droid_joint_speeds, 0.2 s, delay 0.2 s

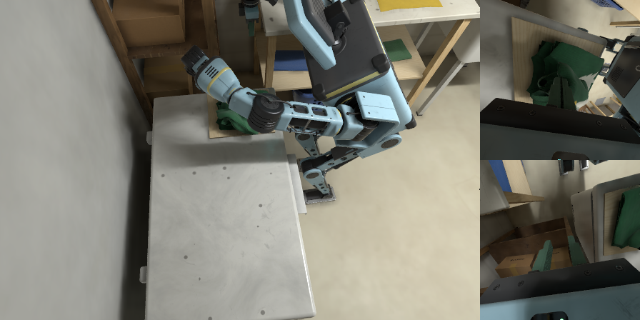R joints 155 50 -85 116 -59 106 -110, 404 -222 1035, -1 0 -100, -2 100 0, 31. L joints 142 5 -99 58 129 -107 147, 528 27 953, -42 -1 -91, -91 -2 42, 2. Torso joints 286. Base. Camera 507 855 1940, -1 -48 -88, -100 8 -3

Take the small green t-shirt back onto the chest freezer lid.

[0.00, 0.00, 0.00, 0.00, 0.00, 0.00, 0.00, 0.72, 0.03, 0.02, 0.02, 0.04, -0.01, 0.01, 0.01, 1.00, 0.000, 0.000, 0.000, 0.00]
